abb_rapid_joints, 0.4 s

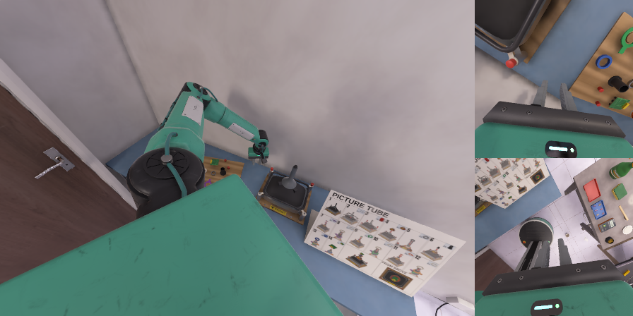R joints 121 63 -103 123 -71 95 -131, 453 -291 539, 1 0 -100, 17 -99 0, 18. L joints 78 68 -119 86 -100 49 -94, 520 551 121, 5 9 -99, -87 50 0, 26. Torso joints 832. Base. Head 59 47. Camera 96 70 843, 35 58 -73, 86 -52 0
T_ROB_R: MoveAbsJ [120.7,63.1,-102.7,123.0,-71.1,94.9,-130.7], vmax, fine, tool0;
T_ROB_R: g_MoveTo 17.9;
T_ROB_L: MoveAbsJ [78.3,67.5,-119.0,86.0,-100.3,49.0,-94.4], vmax, fine, tool0;
T_ROB_L: g_MoveTo 25.9;
Set_torso [832.0];
Set_base [0.0,0.0,0.0];
Set_head [59.0,46.9];

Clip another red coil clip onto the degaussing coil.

T_ROB_R: MoveAbsJ [120.6,63.0,-102.8,122.9,-71.1,94.9,-130.7], vmax, fine, tool0;
T_ROB_L: MoveAbsJ [72.6,75.2,-118.7,82.7,-92.3,42.9,-109.4], vmax, fine, tool0;
Set_base [0.1,0.0,0.0];
Set_head [58.8,46.9];
